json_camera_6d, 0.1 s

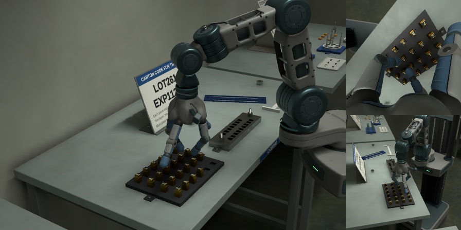R 41 92 1258, 2 91 42, -86 -20 48, 22, tips 0 -21 157, 124 0 138, 0 20 157, -124 0 138. Base. Camera 1604, -3 -91 -42
{"arm": {"position": [0.041, 0.092, 1.258], "rotation": [-0.515, 0.372, -0.772, -0.857, -0.198, 0.476], "gripper": 0.022, "thumb": [0.000, -0.021, 0.157], "index": [0.124, 0.000, 0.138], "middle": [0.000, 0.020, 0.157], "ring": [-0.124, 0.000, 0.138]}, "base": [0.000, 0.000, 0.000]}

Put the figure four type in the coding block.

{"arm": {"position": [0.040, 0.094, 1.259], "rotation": [-0.549, 0.365, -0.752, -0.835, -0.212, 0.508], "gripper": 0.022, "thumb": [0.000, -0.021, 0.157], "index": [0.124, 0.000, 0.138], "middle": [0.000, 0.021, 0.157], "ring": [-0.124, 0.000, 0.138]}, "base": [0.000, 0.000, 0.000]}
